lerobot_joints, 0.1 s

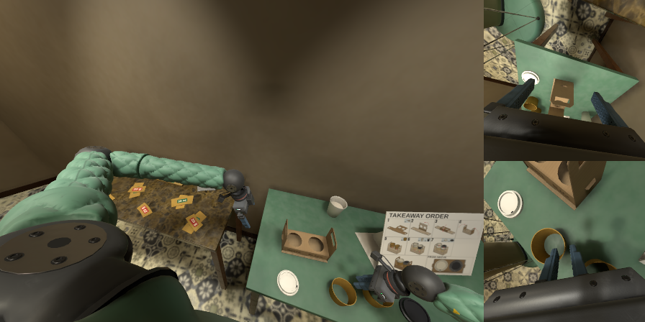R joints 59 69 -100 121 -107 42 -17, 524 -276 103, 4 42 -91, 93 -34 -12, 22. L joints 55 65 -81 133 65 -63 -7, 524 205 234, 9 -32 -94, 96 27 0, 110. Torso joints 925. Base. Camera 138 40 875, 69 36 -63, 47 -89 0
{"right_j1.pos": 59.4, "right_j2.pos": 68.7, "right_j3.pos": -100.2, "right_j4.pos": 120.8, "right_j5.pos": -107.5, "right_j6.pos": 41.7, "right_j7.pos": -16.7, "right_grip.pos": 20, "left_j1.pos": 54.7, "left_j2.pos": 65.5, "left_j3.pos": -81.1, "left_j4.pos": 133.4, "left_j5.pos": 65.3, "left_j6.pos": -63.4, "left_j7.pos": -6.8, "left_grip.pos": 100, "t1.pos": 924.5, "forward.pos": 0.0, "left.pos": 0.0, "turn_left.pos": 0.0}

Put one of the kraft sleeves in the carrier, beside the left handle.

{"right_j1.pos": 59.0, "right_j2.pos": 68.0, "right_j3.pos": -100.3, "right_j4.pos": 120.3, "right_j5.pos": -108.1, "right_j6.pos": 41.4, "right_j7.pos": -16.3, "right_grip.pos": 20, "left_j1.pos": 54.7, "left_j2.pos": 65.5, "left_j3.pos": -81.1, "left_j4.pos": 133.4, "left_j5.pos": 65.3, "left_j6.pos": -63.4, "left_j7.pos": -6.9, "left_grip.pos": 100, "t1.pos": 924.4, "forward.pos": 0.0, "left.pos": 0.1, "turn_left.pos": 0.0}
